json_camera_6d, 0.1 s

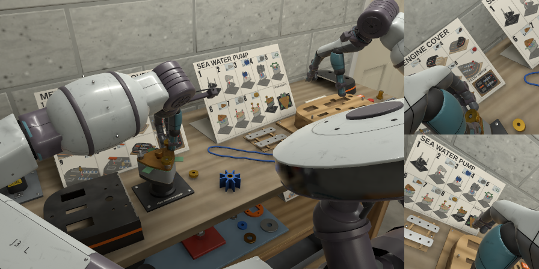R 400 -166 1048, 2 86 51, -39 -47 80, 119, tips 21 -14 152, 30 130 154, 6 130 155. L -94 19 918, 1 84 54, 42 49 -77, 19, tips 22 -38 152, 33 -78 154, 8 -78 153. Camera 632, -2 -86 -51
{"right": {"position": [0.400, -0.166, 1.048], "rotation": [-0.922, 0.211, -0.324, -0.386, -0.467, 0.796], "gripper": 0.119, "thumb": [0.021, -0.014, 0.152], "index": [0.030, 0.130, 0.154], "middle": [0.006, 0.130, 0.155]}, "left": {"position": [-0.094, 0.019, 0.918], "rotation": [0.909, -0.228, 0.348, 0.416, 0.488, -0.767], "gripper": 0.019, "thumb": [0.022, -0.038, 0.152], "index": [0.033, -0.078, 0.154], "middle": [0.008, -0.078, 0.153]}}

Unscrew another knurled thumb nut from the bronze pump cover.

{"right": {"position": [0.401, -0.165, 1.048], "rotation": [-0.922, 0.210, -0.325, -0.387, -0.467, 0.795], "gripper": 0.119, "thumb": [0.021, -0.014, 0.152], "index": [0.030, 0.130, 0.154], "middle": [0.006, 0.130, 0.155]}, "left": {"position": [-0.094, 0.018, 0.918], "rotation": [0.719, -0.364, 0.593, 0.695, 0.392, -0.602], "gripper": 0.004, "thumb": [0.024, -0.063, 0.144], "index": [0.031, -0.066, 0.150], "middle": [0.008, -0.067, 0.149]}}
